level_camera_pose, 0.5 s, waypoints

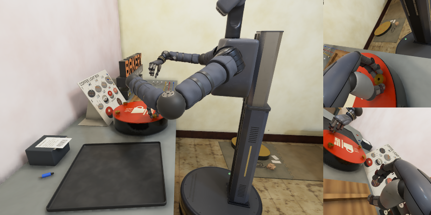R -57 295 1400, -25 90 -36, -51 -44 -74, 35, tips 15 22 125, 24 71 126, 6 72 125, -10 40 66, -21 39 60. L -39 400 897, 1 100 2, -72 2 -69, 19, tips 15 -30 124, 24 -64 125, 6 -64 125, -10 -43 56, -22 -42 50. Base. Camera 504, 0 37 93, 100 0 0
R486574600475590464449456426035t500500500i500500500m500500500r500500500l500500500 L490600474501600502428502431019t500500500i500500500m500500500r500500500l500500500 B500500500

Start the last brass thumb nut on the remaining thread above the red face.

L490600474502600501410502457005t501485495i499508498m500507497l501500501
